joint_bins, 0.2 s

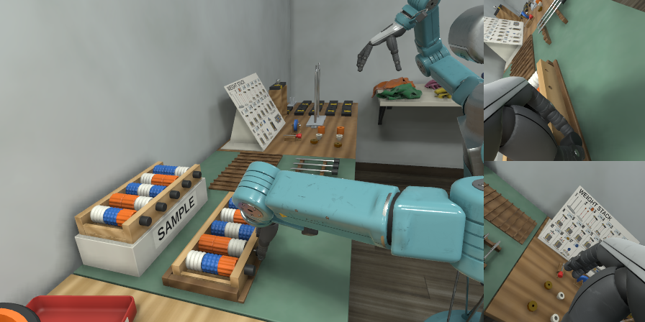R joints 139 60 -56 117 99 -115 57, 440 -281 317, 0 0 -100, 100 0 0, 96, tips 15 -12 123, 21 106 124, 4 106 125. L joints 138 77 -122 89 130 -61 -75, 560 408 38, 17 3 -99, -31 95 -2, 6, tips 16 -31 124, 16 -60 125, 7 -45 62. Torso joints 106. Base. Camera 323 878 447, 46 -80 -37, -88 -47 -7

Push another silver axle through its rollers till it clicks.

128 128 128 128 128 128 128 255 128 128 128 128 128 128 128 128 128 123 121 130 119 133 128 123 0 128 128 128 128 128 128 128 128 128 128 128 128 128
